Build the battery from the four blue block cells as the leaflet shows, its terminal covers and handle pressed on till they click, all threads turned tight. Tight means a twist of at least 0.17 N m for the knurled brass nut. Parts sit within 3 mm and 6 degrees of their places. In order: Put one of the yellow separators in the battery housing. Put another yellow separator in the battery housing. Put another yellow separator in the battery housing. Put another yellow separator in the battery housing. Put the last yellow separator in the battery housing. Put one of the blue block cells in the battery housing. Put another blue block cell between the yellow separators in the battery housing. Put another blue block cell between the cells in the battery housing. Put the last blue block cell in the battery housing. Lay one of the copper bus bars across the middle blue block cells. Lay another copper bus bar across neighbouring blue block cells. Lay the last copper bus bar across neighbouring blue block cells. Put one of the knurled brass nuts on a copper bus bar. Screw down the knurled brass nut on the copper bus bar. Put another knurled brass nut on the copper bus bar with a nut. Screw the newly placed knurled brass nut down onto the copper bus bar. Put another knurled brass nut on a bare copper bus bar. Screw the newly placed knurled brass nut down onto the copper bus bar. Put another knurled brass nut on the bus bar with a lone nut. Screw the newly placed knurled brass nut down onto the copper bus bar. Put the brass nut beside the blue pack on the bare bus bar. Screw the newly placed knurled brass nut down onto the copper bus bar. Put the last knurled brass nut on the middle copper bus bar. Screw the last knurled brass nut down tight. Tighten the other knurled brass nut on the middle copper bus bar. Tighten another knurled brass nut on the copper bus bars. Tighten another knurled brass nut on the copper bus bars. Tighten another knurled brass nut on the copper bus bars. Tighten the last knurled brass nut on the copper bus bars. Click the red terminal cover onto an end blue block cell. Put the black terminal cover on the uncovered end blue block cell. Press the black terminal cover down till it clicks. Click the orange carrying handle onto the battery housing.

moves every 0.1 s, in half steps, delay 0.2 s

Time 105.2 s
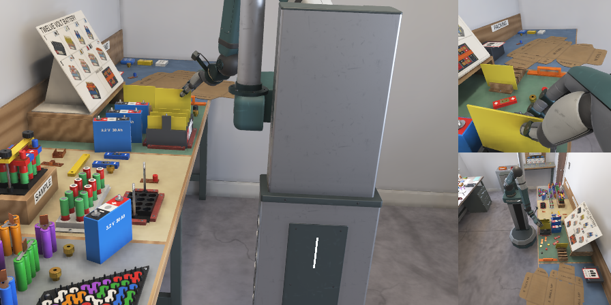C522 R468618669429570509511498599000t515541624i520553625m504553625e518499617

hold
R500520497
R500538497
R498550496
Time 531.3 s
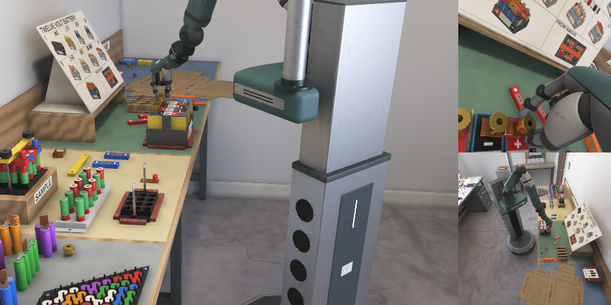C522 R449621674501600500420500560000t505535624i527556626m506545569e508490635

Rt511508497i494492496
Rt511509497i494491496
Rt510510497i495490496
Rt509512496
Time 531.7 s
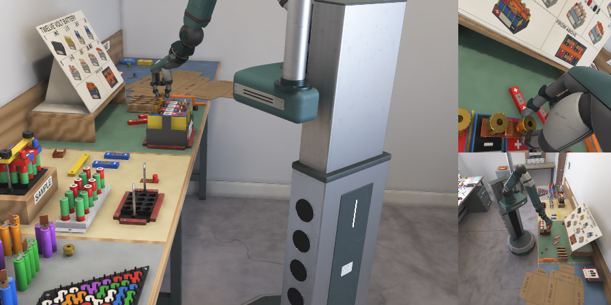C522 R449621674501600500420500560005t508531624i523559626m506545569e508490635

Rt508512496
Rt504498500i499502500
Rt503495500i499505500
Rt500495500
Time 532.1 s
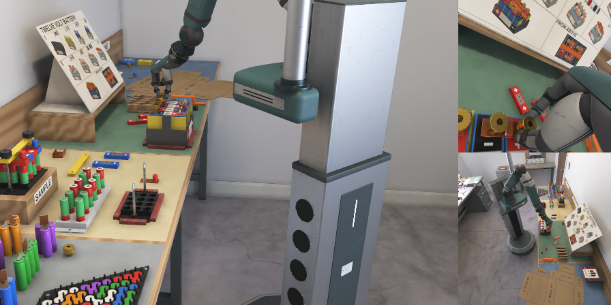C522 R449621674501600500420500560008t516530624i516560626m506545569e507490635

Rt494497500i504503500
Rt488501500i510499500
Rt485505500i513495500
Rt489507500i511493500
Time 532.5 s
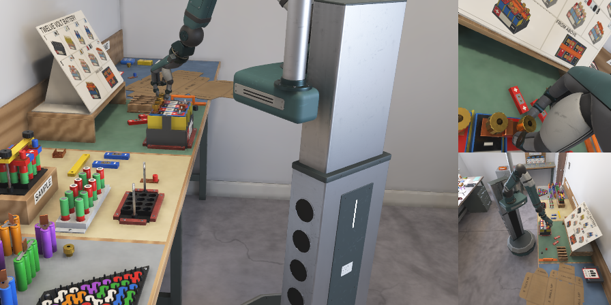C522 R449621674501600500420500560014t517525624i516565626m506545569e508490635

Rt497508499i504492499
Rt505511499i497490498
Rt508512499i493488497
Rt509507500i494491498
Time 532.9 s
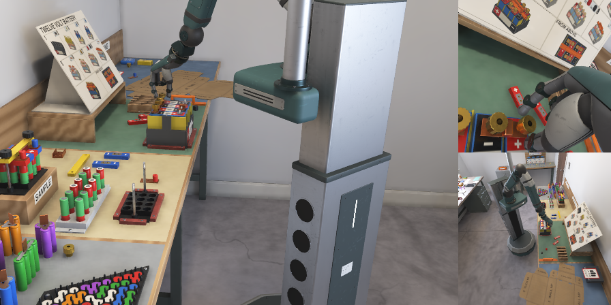C522 R449621674501600500420500560005t502531624i530558626m506545569e508490635

Ri495492497
Rt509507498i495492496
Rt510507498i495492496
Rt511508497i494492496
